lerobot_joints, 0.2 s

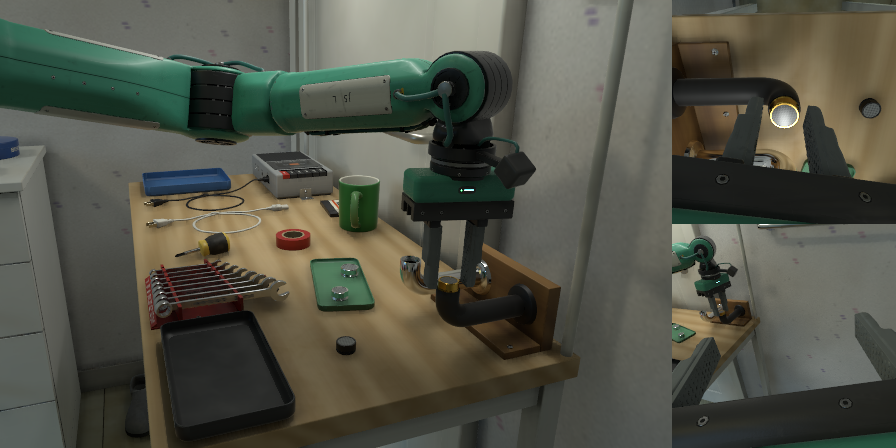R joints 37 22 -15 113 -99 60 -29, 613 -75 321, 40 91 -7, 92 -39 8, 110. L joints 58 63 -51 83 -105 98 -42, 605 527 101, -1 -1 -100, -83 -56 1, 33. Torso joints 595. Camera 718 -47 354, -38 87 -32, 91 41 1
{"right_j1.pos": 36.6, "right_j2.pos": 22.2, "right_j3.pos": -14.6, "right_j4.pos": 113.4, "right_j5.pos": -98.9, "right_j6.pos": 60.2, "right_j7.pos": -29.0, "right_grip.pos": 100, "left_j1.pos": 58.1, "left_j2.pos": 63.1, "left_j3.pos": -50.7, "left_j4.pos": 83.3, "left_j5.pos": -104.6, "left_j6.pos": 98.5, "left_j7.pos": -41.9, "left_grip.pos": 30, "t1.pos": 595.4}

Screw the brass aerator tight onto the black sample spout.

{"right_j1.pos": 36.6, "right_j2.pos": 22.2, "right_j3.pos": -14.6, "right_j4.pos": 113.4, "right_j5.pos": -98.9, "right_j6.pos": 60.2, "right_j7.pos": -29.0, "right_grip.pos": 100, "left_j1.pos": 56.9, "left_j2.pos": 62.9, "left_j3.pos": -49.1, "left_j4.pos": 83.9, "left_j5.pos": -105.5, "left_j6.pos": 98.8, "left_j7.pos": -14.7, "left_grip.pos": 30, "t1.pos": 595.4}
